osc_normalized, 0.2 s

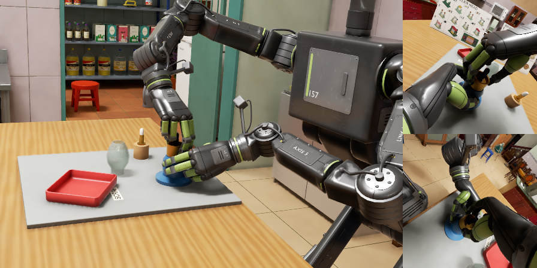R 479 -97 95, 0 0 -100, -10 99 0, 35, tips 15 22 124, 24 72 125, 6 73 125, -10 40 64, -21 39 58. L 477 -88 54, 30 -82 -49, -94 -34 0, 52, tips 15 -14 124, 24 -82 125, 6 -80 125, -10 -43 56, -22 -42 51. Base. Camera 1033 852 459, -52 -80 -29, -85 53 7

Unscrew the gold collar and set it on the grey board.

[0.000, 0.000, 0.000, 0.000, 0.000, 0.000, 0.60, 0.003, 0.034, -0.019, -0.004, -0.017, -0.009, 0.002, -0.022, -0.010, 0.000, 0.000, -0.016, 0.002, -0.002, -0.006, 0.000, 0.000, 0.000, 0.000, 0.000, 0.000, 0.22, 0.000, 0.000, 0.000, 0.000, 0.000, 0.000, 0.000, 0.000, 0.000, 0.000, 0.000, 0.000, 0.000, 0.000, 0.000, 0.000, 0.000, 0.000]
